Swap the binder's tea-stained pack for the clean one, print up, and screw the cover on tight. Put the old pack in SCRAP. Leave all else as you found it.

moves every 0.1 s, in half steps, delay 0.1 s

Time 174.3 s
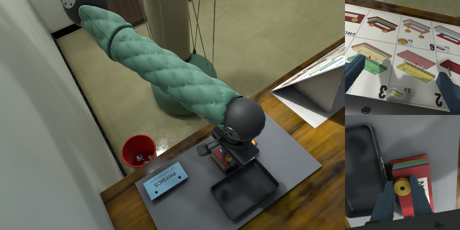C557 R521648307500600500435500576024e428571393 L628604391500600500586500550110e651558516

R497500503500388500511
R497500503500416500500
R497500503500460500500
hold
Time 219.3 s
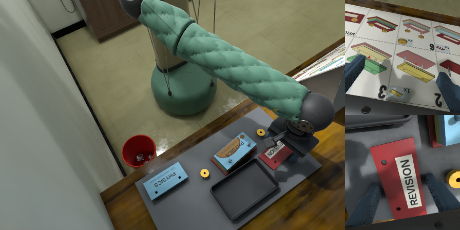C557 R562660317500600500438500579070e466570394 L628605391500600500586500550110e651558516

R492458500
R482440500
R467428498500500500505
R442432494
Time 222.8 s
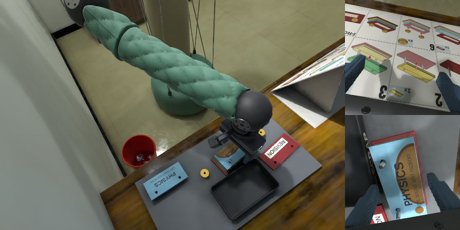C557 R527653315500600500438500579063e430572393 L628604391500600500586500550110e651558516

hold
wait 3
R500482502
R500468502
R498458501
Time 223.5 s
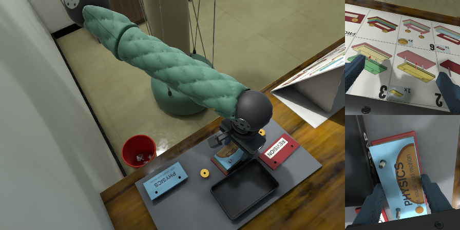C557 R528652315500600500438500579055e429571393 L628604391500600500586500550110e651558516

R500460500
R502462492500502500500
R504466483500504500500
R509478463500506500500
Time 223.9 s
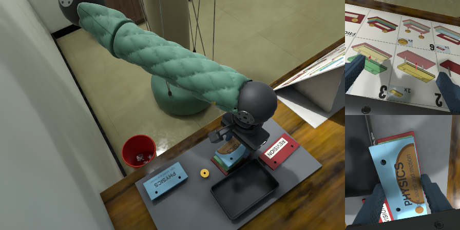C557 R528643314500600500439500579055e428569391 L628604391500600500586500550110e651558516

R515494446500508500500
R519500432500512500500
R517500432500512500500
R514498444498510500500
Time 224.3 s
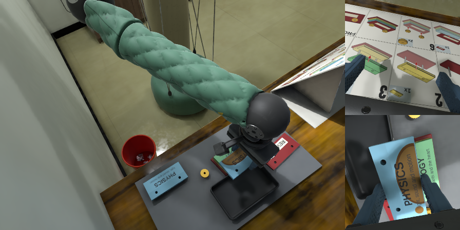C557 R530643304500600501444499583055e437566388 L628604391500600500586500550110e651558515

R510498461498506501500
R503496480
hold
hold
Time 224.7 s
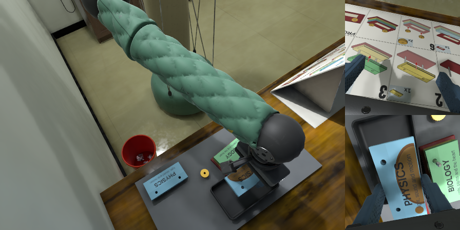C557 R532643294499600501448499585055e446562385 L628604391500600500586500550110e651558516

hold
R493500486
R490508475500502498500
R491520477
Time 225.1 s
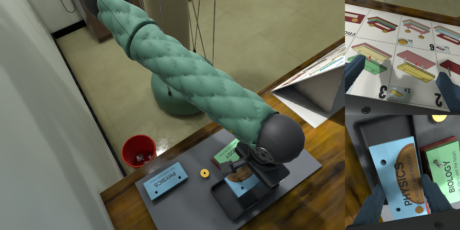C557 R532644292500600500448499585055e449561385 L628604391500600500586500550110e651558516

R492532490
R496534499
R497534503
R497536503
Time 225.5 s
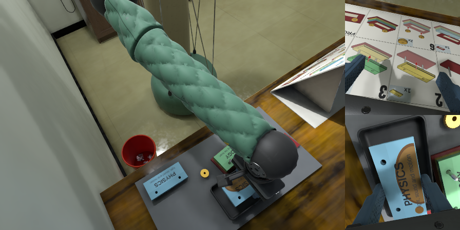C557 R531651289500600501448499586055e453562385 L628604391500600500586500550110e651558516

R497532503
R499524504
R499516504
R497506503
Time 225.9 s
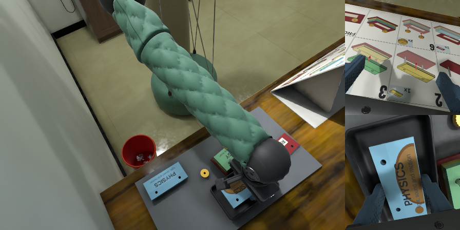C557 R531658289500600501448500586055e457562386 L628604391500600500586500550110e651558516

hold
hold
R499496504500500500510
R499496504500500500508
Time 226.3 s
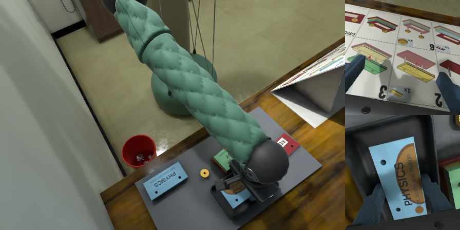C557 R530659289500600500448500586055e457563387 L628604391500600500586500550110e651558516

hold
hold
R498484501
R498466501
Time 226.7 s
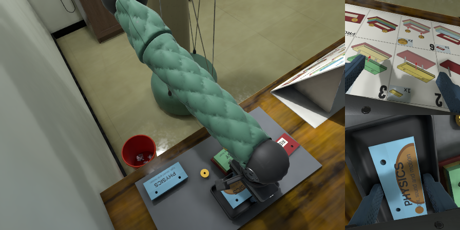C557 R531659290500600501448500586063e458563387 L628604391500600500586500550110e651558516

R498444501
R496422501
R474426504
R435456505500500500500e447492489
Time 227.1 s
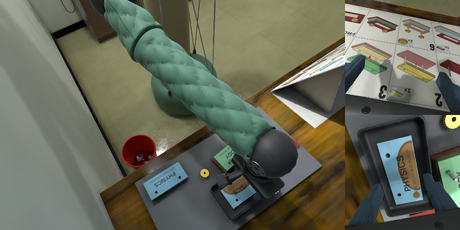C557 R530646289500600500448500585063e451562385 L628604391500600500586500550110e651558516

R404490507500500500512
R394506505
R391514506
R389512506
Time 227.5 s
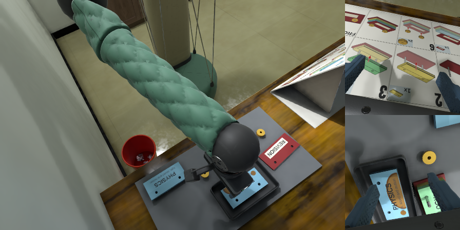C557 R507645291500600500448500586075e426563387 L628604391500600500586500550110e651558516

R395510507
R391512508
R397512510500502500500
R405508508
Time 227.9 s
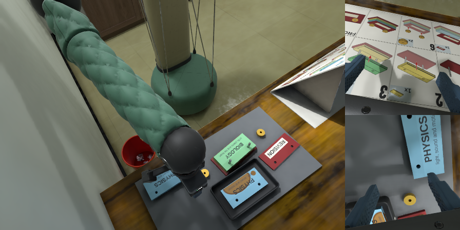C557 R485648293500600500449500586075e408564391 L627604391500600500586500550110e651558516

R422506506
R441506504
R464502504
hold
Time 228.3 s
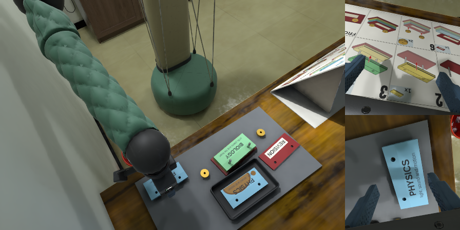C557 R473650293500600500449500586075e400563393 L627604391500600500586500550110e651558516

hold
hold
hold
R506510510
R510524517
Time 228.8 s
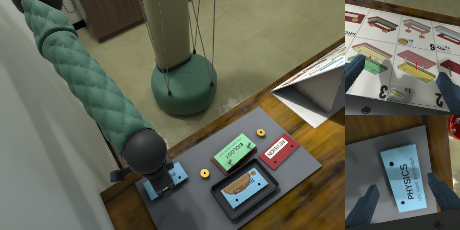C557 R472651293500600500449500586075e399563394 L627604391500600500586500550110e651558516

R511532515
R506526508
R505518505
R503506505
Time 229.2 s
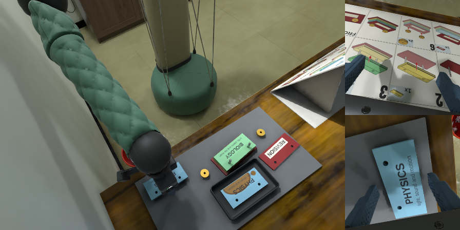C557 R474657295500600500449500586075e402566395 L627604391500600500586500550110e651558515

hold
hold
R500494502500500500475
R500496502
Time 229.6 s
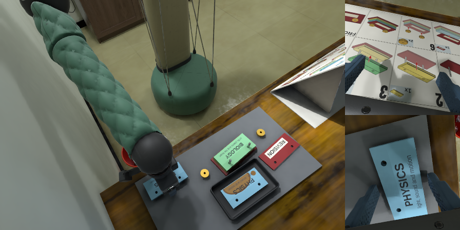C557 R474658296500600500449500586075e402566395 L627604391500600500586500550110e651558516

hold
hold
hold
hold
R501478504
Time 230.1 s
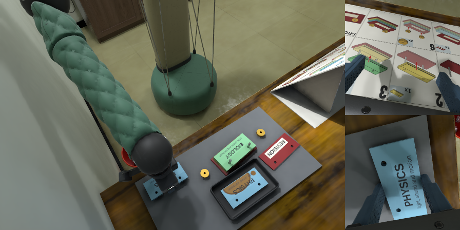C557 R474658295500600500449500586055e402566395 L627604391500600500586500550110e651558515

R505460505
R516440510500498500500
R532432520
R554438530500496500500
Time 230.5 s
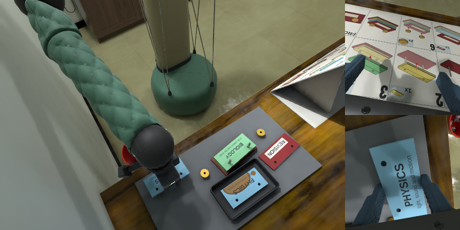C557 R477648297500600500448500585055e399563394 L627604391500600500586500550110e651558516

R573456538500494500500
R588476546500492500500
R589490549500492500500e558512490
R590498551502492500500
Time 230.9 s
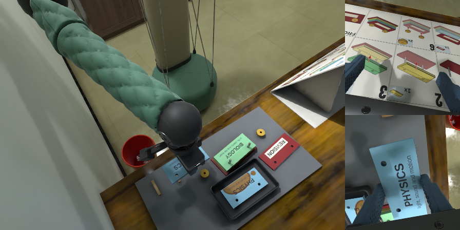C557 R494642306500600500444500583055e404565393 L628604391500600500586500550110e651558515

R589498549500492500500
R582500545500494500500
R569498539500494500500
R556498532
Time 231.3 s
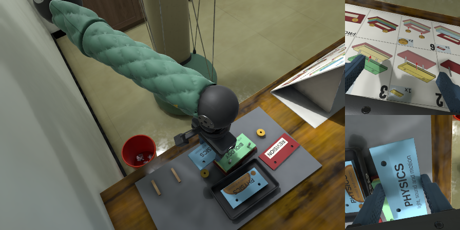C557 R512643314500600500440500580055e414568393 L627604391500600500586500550110e651558515

R537498524500498500500
R519498513
hold
hold
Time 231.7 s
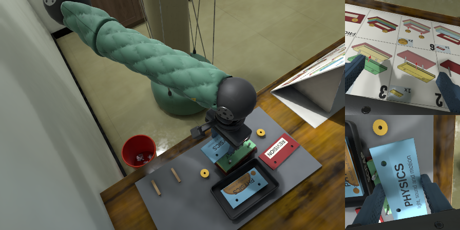C557 R517643317500600500439499579055e417569393 L628604391500600500586500550110e651558515

hold
R500496502
R501496502
R512496501
R525498498
R536498496498498500500
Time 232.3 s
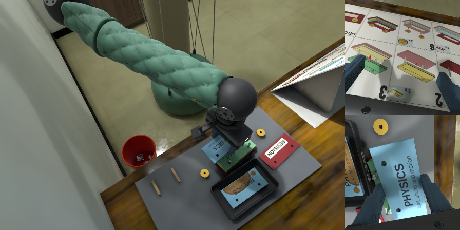C557 R518643317500600500439500579055e418569393 L628604391500600500586500550110e651558516

R540498495
R533502498
R522504501
R510502502
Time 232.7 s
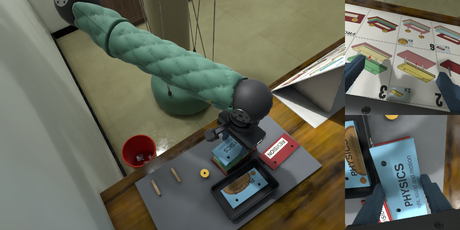C557 R526644315500600500438500579055e425569392 L628604391500600500586500550110e651558515

hold
hold
hold
hold
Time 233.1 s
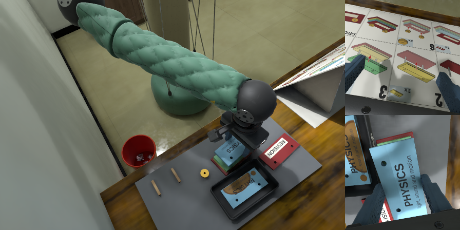C557 R527645315500600500438500579055e426570392 L628604391500600500586500550110e651558516

R500500502
R500502502
R500506502
R500506502
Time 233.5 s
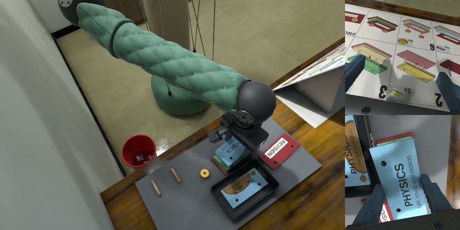C557 R527646315500600500438500579055e427570392 L628604391500600500586500550110e651558516

R500506502
R500506502
R500508502
R500508502
